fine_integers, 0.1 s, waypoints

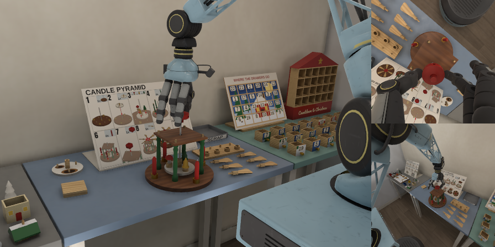R 700 -1 227, -2 3 -100, -55 83 3, 48, tips 0 -37 175, 30 95 176, 0 35 178, -30 95 176. Camera -199 604 534, 78 -54 -30, -56 -83 3
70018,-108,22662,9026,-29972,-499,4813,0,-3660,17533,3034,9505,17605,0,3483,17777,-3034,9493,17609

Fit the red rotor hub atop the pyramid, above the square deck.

69959,-121,20775,9035,-30060,-496,3362,0,-2561,17250,3034,9582,17599,0,1682,17294,-3034,9454,17626
